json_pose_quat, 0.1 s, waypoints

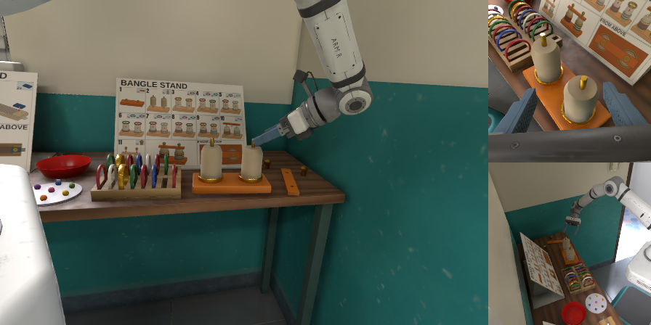R 642 162 158, -31 78 -55, 90 42 9, 77. Base. Camera 164 -291 302, 64 70 -32, 75 -66 7
{"arm": {"position": [0.642, 0.162, 0.158], "rotation": [0.379, -0.454, -0.754, -0.287], "gripper": 0.077}, "base": [0.000, 0.000, 0.000]}

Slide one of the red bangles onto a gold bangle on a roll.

{"arm": {"position": [0.611, 0.180, 0.172], "rotation": [0.298, -0.429, -0.819, -0.237]}}
